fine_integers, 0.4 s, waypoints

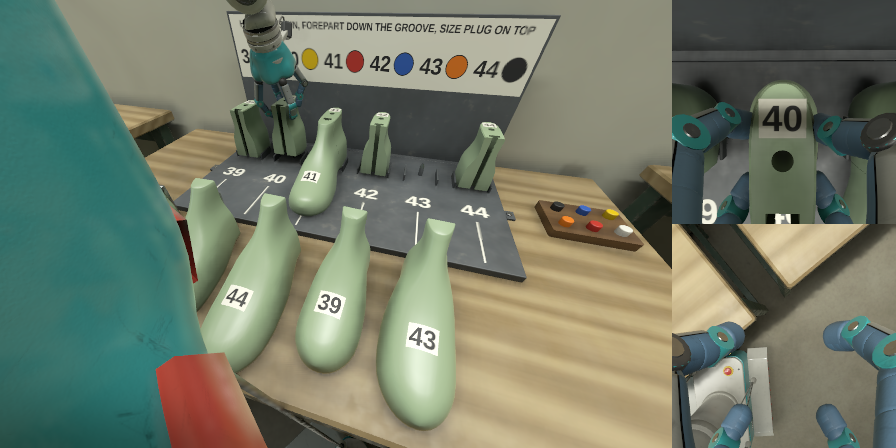R 383 -324 225, 31 -1 -95, -72 -66 -23, 65, tips 0 -40 123, 39 0 123, 0 39 123, -39 0 123. L 400 573 135, 29 21 -93, 95 -20 25, 43, tips 0 27 122, 29 0 123, 0 -29 122, -28 0 122. Base. Head 51 43. Camera 128 65 312, 46 57 -68, 78 -63 0
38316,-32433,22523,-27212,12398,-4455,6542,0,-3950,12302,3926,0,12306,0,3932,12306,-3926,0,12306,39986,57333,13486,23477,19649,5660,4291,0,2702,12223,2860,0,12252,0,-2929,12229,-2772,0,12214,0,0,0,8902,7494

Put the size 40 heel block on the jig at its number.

38263,-32497,22489,-27350,12331,-4362,6609,0,-3938,12301,3960,0,12311,0,3961,12311,-3960,0,12311,39986,57333,12686,23318,19708,5726,2804,0,-70,10634,-1034,-100,9658,200,1071,9729,927,-200,9913,115,1,0,8804,7494
